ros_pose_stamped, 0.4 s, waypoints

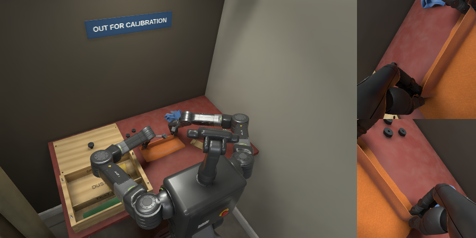R 545 -199 883, -9 -10 -99, 94 32 -12, 0, tips 14 38 126, 24 49 125, 6 50 127, -10 43 56, -22 41 51. L 534 17 885, -5 17 -98, -93 34 11, 0, tips 17 -41 125, 25 -51 126, 5 -47 126, -10 -43 56, -22 -42 51. Base. Camera -318 369 2026, 59 -41 -69, -49 -87 9
right_pose: {position: {x: 0.5446, y: -0.1994, z: 0.8834}, orientation: {x: -0.581, y: -0.811, z: 0.067, w: 0.006}}
right_gripper: {position: 0.0000}
right_thumb: {thumb_x: 0.0138, thumb_y: 0.0376, thumb_z: 0.1257}
right_index: {index_x: 0.0242, index_y: 0.0491, index_z: 0.1253}
right_middle: {middle_x: 0.0055, middle_y: 0.0501, middle_z: 0.1271}
right_ring: {ring_x: -0.0099, ring_y: 0.0432, ring_z: 0.0561}
right_little: {little_x: -0.0218, little_y: 0.0415, little_z: 0.0511}
left_pose: {position: {x: 0.5336, y: 0.0171, z: 0.8847}, orientation: {x: -0.566, y: 0.819, z: 0.087, w: 0.029}}
left_gripper: {position: 0.0000}
left_thumb: {thumb_x: 0.0167, thumb_y: -0.0414, thumb_z: 0.1251}
left_index: {index_x: 0.0247, index_y: -0.0514, index_z: 0.1260}
left_middle: {middle_x: 0.0052, middle_y: -0.0475, middle_z: 0.1257}
left_ring: {ring_x: -0.0102, ring_y: -0.0431, ring_z: 0.0560}
left_little: {little_x: -0.0220, little_y: -0.0420, little_z: 0.0509}
base: {forward: 0.0000, left: 0.0000, turn_left: 0.000}

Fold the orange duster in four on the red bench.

right_pose: {position: {x: 0.5490, y: -0.1989, z: 0.8742}, orientation: {x: -0.580, y: -0.811, z: 0.074, w: 0.013}}
right_thumb: {thumb_x: 0.0166, thumb_y: 0.0587, thumb_z: 0.1181}
right_index: {index_x: 0.0221, index_y: 0.0425, index_z: 0.1228}
right_middle: {middle_x: 0.0051, middle_y: 0.0399, middle_z: 0.1215}
right_ring: {ring_x: -0.0101, ring_y: 0.0431, ring_z: 0.0558}
right_little: {little_x: -0.0214, little_y: 0.0414, little_z: 0.0513}
left_pose: {position: {x: 0.5384, y: 0.0170, z: 0.8739}, orientation: {x: -0.565, y: 0.819, z: 0.094, w: 0.019}}
left_thumb: {thumb_x: 0.0165, thumb_y: -0.0586, thumb_z: 0.1186}
left_index: {index_x: 0.0214, index_y: -0.0430, index_z: 0.1229}
left_middle: {middle_x: 0.0050, middle_y: -0.0397, middle_z: 0.1214}
left_ring: {ring_x: -0.0107, ring_y: -0.0426, ring_z: 0.0556}
left_little: {little_x: -0.0214, little_y: -0.0416, little_z: 0.0513}
base: {forward: 0.0001, left: -0.0001, turn_left: 0.000}
